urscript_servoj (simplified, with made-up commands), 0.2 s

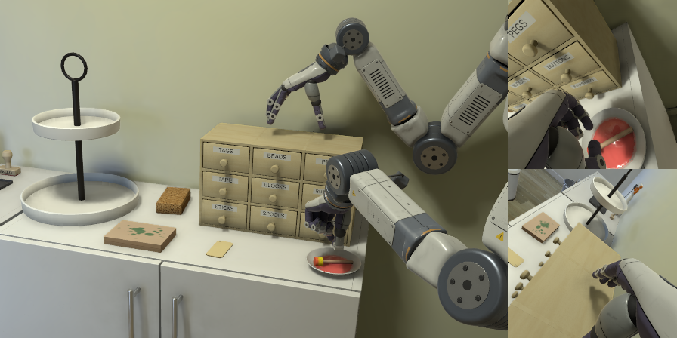R joints 22 14 -2 121 14 -105 10, 527 -244 248, 0 0 -100, 100 0 0, 96, tips 15 -12 123, 21 106 124, 4 106 125, -13 107 122, -28 104 102. L joints 18 15 -50 104 32 -67 -14, 409 -52 48, 0 0 -100, -41 91 0, 6, tips 18 -32 106, 18 -63 108, 7 -43 74, -10 -40 66, -21 -40 59. Torso joints 801. Camera 344 998 562, 20 -92 -33, -97 -23 4
right: servoj([0.3915, 0.2461, -0.0411, 2.1163, 0.2358, -1.8379, 0.1672])
right: rq_move(0)
right: set_thumb([0.015, -0.012, 0.123])
right: set_index([0.021, 0.106, 0.124])
right: set_middle([0.004, 0.106, 0.125])
right: set_ring([-0.013, 0.107, 0.122])
right: set_little([-0.028, 0.104, 0.102])
left: servoj([0.3060, 0.2563, -0.8648, 1.8079, 0.5579, -1.1722, -0.2423])
left: rq_move(238)
left: set_thumb([0.018, -0.032, 0.106])
left: set_index([0.018, -0.063, 0.108])
left: set_middle([0.007, -0.043, 0.074])
left: set_ring([-0.010, -0.040, 0.066])
left: set_little([-0.021, -0.040, 0.059])
set_torso([0.801])

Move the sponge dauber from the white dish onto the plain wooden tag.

left: set_thumb([0.018, -0.031, 0.106])
left: set_index([0.018, -0.062, 0.108])
left: set_middle([0.006, -0.043, 0.074])
left: set_ring([-0.010, -0.041, 0.066])
left: set_little([-0.022, -0.040, 0.059])
